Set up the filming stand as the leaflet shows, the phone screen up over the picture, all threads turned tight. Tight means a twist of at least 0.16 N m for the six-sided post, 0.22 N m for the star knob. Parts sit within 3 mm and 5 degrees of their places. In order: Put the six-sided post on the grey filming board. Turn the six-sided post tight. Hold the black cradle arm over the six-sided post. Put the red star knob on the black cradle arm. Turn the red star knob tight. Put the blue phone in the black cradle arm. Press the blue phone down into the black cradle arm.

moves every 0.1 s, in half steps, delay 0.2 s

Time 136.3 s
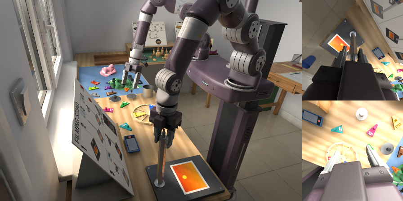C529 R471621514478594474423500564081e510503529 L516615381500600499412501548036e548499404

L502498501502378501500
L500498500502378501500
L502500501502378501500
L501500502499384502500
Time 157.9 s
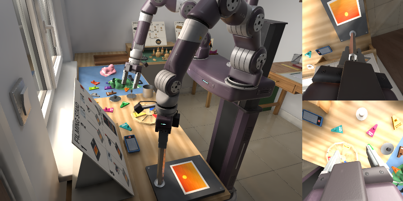C529 R471621514478594474423500564081e510503529 L516616381501600500484500401024e549501404

L502498501499504502490
L502498501499528502500
L502498501499558502500
L502498501500584500500
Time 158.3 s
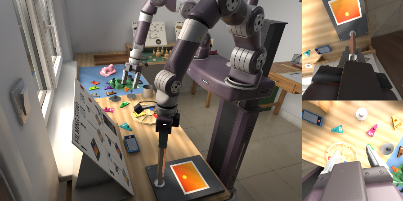C529 R471621514478594474423500564081e510503529 L516616381501600500481500402023e549501404

L502498501498602499500
L502498501498612499500
L502498501498612499500
L502498501498612499500
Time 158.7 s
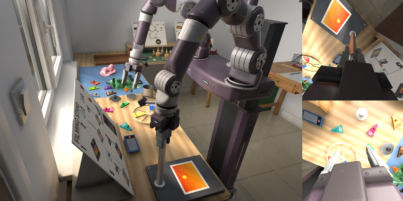C529 R471621514478594474423500564081e510503529 L516616381501600500426501432023e549501404

L502498501498614499500
L502498501498614501500
L502498501496612501500
L502500501496612501500
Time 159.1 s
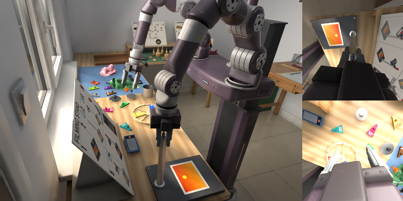C529 R471621514478594474423500564081e510503529 L516616381501600500402501518023e549501404

L502500501498614501500
L504500501498614499500
L504500501498612499500
L504500501496612499500
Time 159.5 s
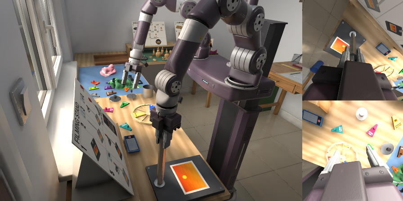C529 R471621514478594474423500564081e510503529 L516616381500600499437500578023e549501404

L504500499496612499500
L504500499496606499500
L502500499496596501500
L502498499496574501500
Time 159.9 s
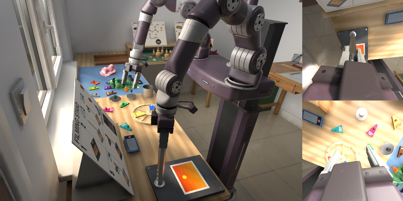C529 R471621514478594474423500564081e510503529 L516616381500600500522500598023e549501404

L502498499496554501500
L502498499496540501500
L502498499496536501500
L502498499496534501500
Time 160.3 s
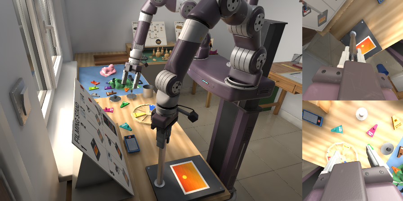C529 R471621514478594474423500564081e511503529 L516616381500600501561500579023e549501404

L502498499498534501500
L502498499498534501500
L502498499496532501500
L502498499498526501500
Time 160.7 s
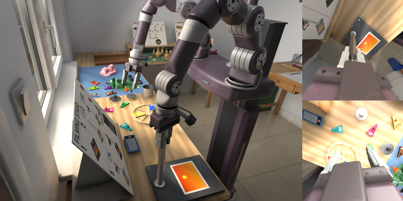C529 R471621514478594474423500564081e511503529 L516616381500600501579500562023e549501404

L502498499498518501500
L502498499498512501500
L502498499498512501500
L502498499498514501500
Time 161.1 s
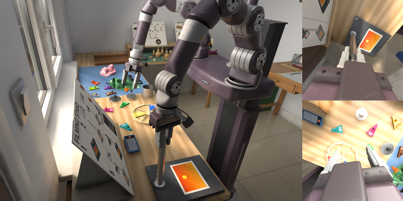C529 R471621514478594474423500564081e511503529 L516616381500600501586500551023e549501404

L502498499497514503500
L502498501500500500500
hold
hold
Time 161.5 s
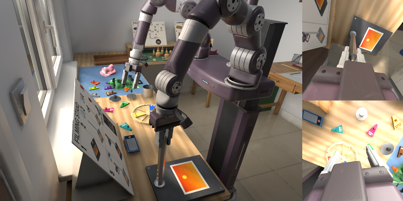C529 R471621514478594474423500564081e510503529 L516616381500600501589499546024e549501404

hold
hold
hold
L502498501499502502500
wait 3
L502498501499504502519
hold
hold
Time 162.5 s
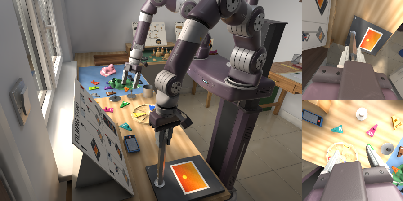C529 R471621514478594474423500564081e510503529 L516616381500600501589499547040e549501404

L502498501500500500500
L502494501
L502488501
L502474501
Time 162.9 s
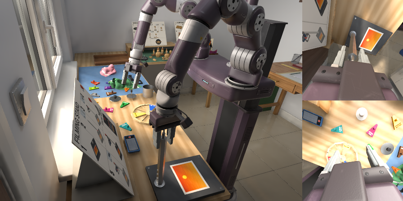C529 R471621514478594474423500564081e510503529 L516615381500600501589499546042e550501404

L502456501
L501442502500498500500
L499434504500492500500
L490444505503478497500
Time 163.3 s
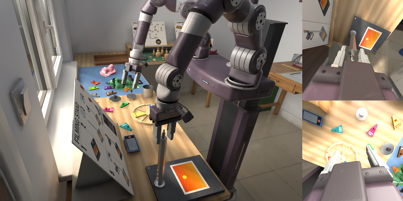C529 R471621514478594474423500564081e510503529 L516608381500600501589500546042e553496407

L478462510504458495500
L466486515506440493518
L457506519507428492500
L453522524509418490500
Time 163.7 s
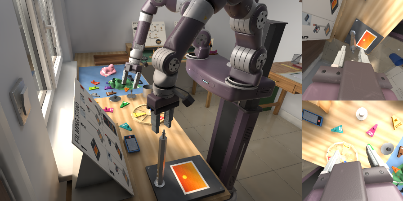C529 R471621514478594474423500564081e510503529 L512599383503600503572496569050e553494409

L452530528511414493500
L454534530512412495500
L459538532511414497500
L465540533513416498500
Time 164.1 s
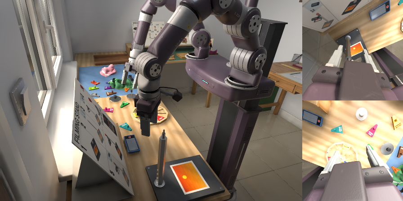C529 R471621514478594474423500564081e511503529 L502605388505599511519488597060e544502407

L469540535513418500500
L478538537512418501500
L492538539512418503500
L511534541513416506500
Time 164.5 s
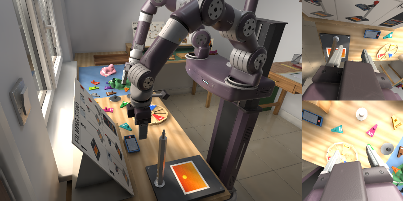C529 R471621514478594474423500564081e511503529 L495614395497598520461481590060e540508407

L526526539512412510500
L538518534510414509500
L545510526508420509500
L539506518507438506500
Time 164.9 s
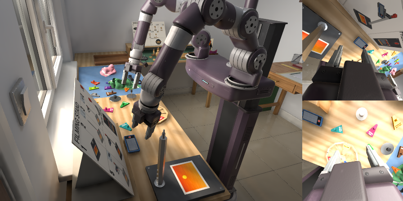C529 R471621514478594474423500564081e511503529 L498620404480596520418472549060e543506409

L529502509505460504500
L517500505503478503500
hold
L502498501500498500500
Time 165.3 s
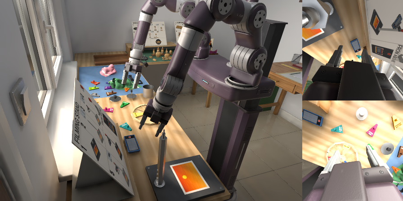C529 R471621514478594474423500564081e510503529 L504621406471594515407468519060e548504412

L502500501
hold
B501499497
B503495486
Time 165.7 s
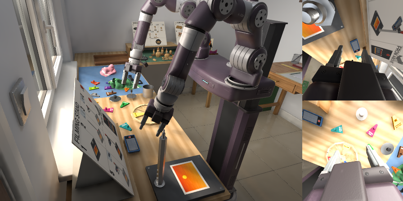C529 R471621514478594474423500564081e510503529 L504621406470594515407468517060e549504412

B507489472
B510482457
B513477445
B515473434
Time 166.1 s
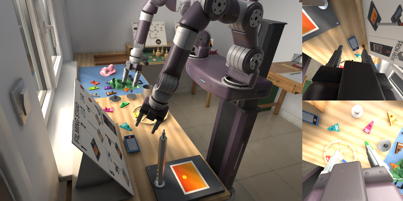C529 R470621526476594476428500569081e510503538 L496621416471594517409468524060e540504419

B517471428
B517470425
B516470425
B516471428
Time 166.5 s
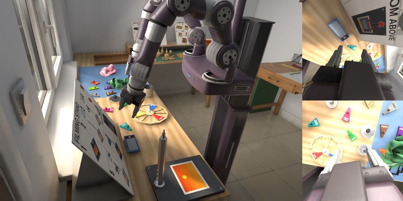C529 R471621561472594481443500582081e513503564 L473621448475594522415468542060e518504442

B515473434
B513478445
B510483457
B507489471
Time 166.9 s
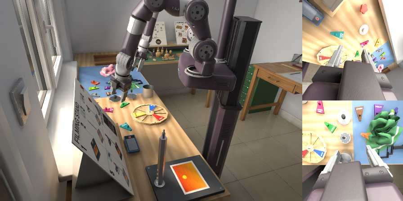C529 R479622593469594486460501592081e521503588 L460621482480594526425468558060e503504466

B503495487
hold
L502498494
hold
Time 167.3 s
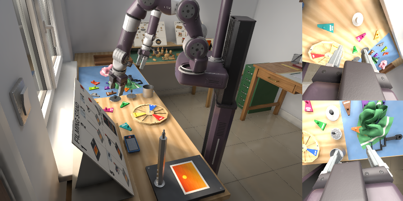C529 R482621601468594488465500594081e524503594 L457621491481594527428468561060e499504474

hold
hold
hold
hold
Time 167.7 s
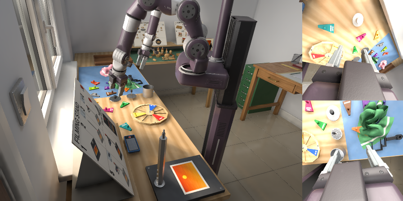C529 R482621601468594488465500594081e523503594 L457621491481594528428468561060e499504474

hold
R505508512 L495506494496500499500
R510520530502500501500 L485516487491500495500
R515538561506502502500 L473530477483500487500
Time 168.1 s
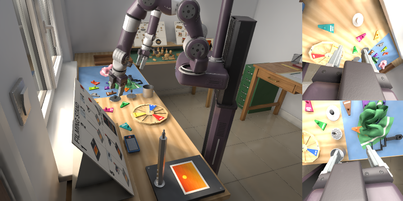C529 R482621601468594488465500594081e523503594 L457621490481594527428468561060e499504473

R523554584510504501500 L461542470476500482500
R525566597512504501500 L451556462472498481500
R526574604512502503500 L445564454470496483500
R524576597506500502500 L436570448475492495500
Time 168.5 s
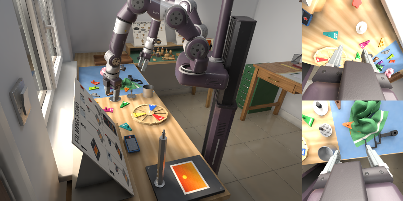C529 R486633617467594493466495594081e525514604 L449630484493599512425487565060e485511475

R521576585500500500500 L432574447479490506500
R512580570494498500500 L436574450476492518500
R504582556490496499500 L445568454470492524500
R499566533492498498500 L458556465468494524500
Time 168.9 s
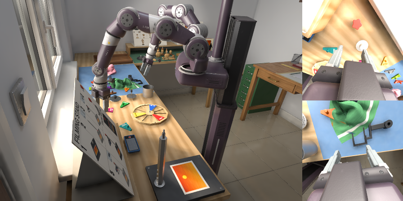C529 R489647634467594494466494594081e526527615 L437644475494600497422497562060e478524475

R497546516496500499500 L469548472470494518500
R496522505500500500500 L479534479480496513500
R498510499 L490524485487498509500
L495514490
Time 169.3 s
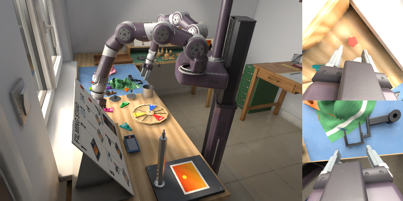C529 R489661640468594487464501593081e526544624 L428656468481595475420500559060e475541479

hold
L501500498
R501498498
hold
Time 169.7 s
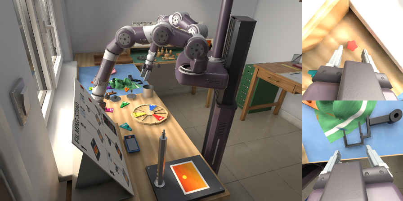C529 R488661640468594488464500593081e526544624 L428658467480594472419500559060e475544479

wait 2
R498496499 L501502496
R494498500 L500506494
R489500501 L498510491500502500500
R487504500 L497516489
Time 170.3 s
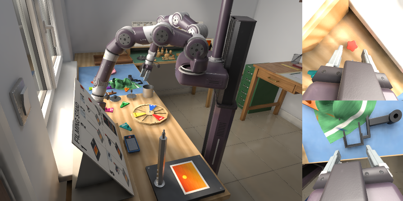C529 R487661640468594488464500593081e525545624 L427659466479594472419500559060e475545479

R486512498 L497524489
R486520498 L495528488
R491524495 L495528490
R493522496 L495526490
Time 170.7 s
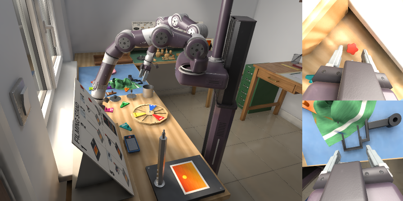C529 R484664640469594488464500593081e524548623 L426664464480594473420500560060e474550478

R495516496 L496520493
R497510497 L499512496
R499504498 L499504498
hold
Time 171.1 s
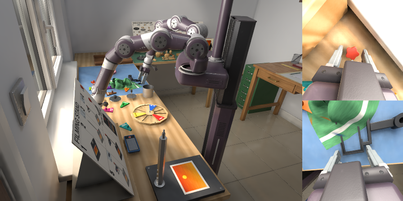C529 R483668640469594488464500593081e523552623 L425668463480594473420500560060e474555477

R502498499
R502498499500500500460 L502500499500500500460
R502498499500500500460 L502500499500500500460
R502498499500500500460 L502498499500500500460
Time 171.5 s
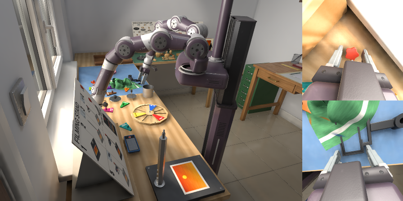C529 R483668640468594488464500593070e523553622 L425669463479594472420500560046e474556477

R501498498499500502490 L502498499500500500490
R501498498499500502490 L502498499500500500490
R502498499500500500490 L502498499500500500490
hold
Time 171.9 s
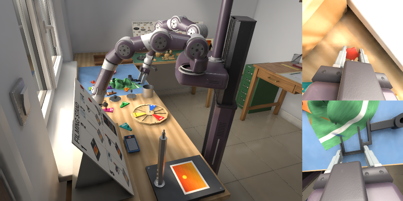C529 R483668640468594488464500593068e523553623 L425669463480594472420500560038e474556477

hold
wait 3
R510496501 L502494499
R522492504 L502488499
R536488513 L504476501
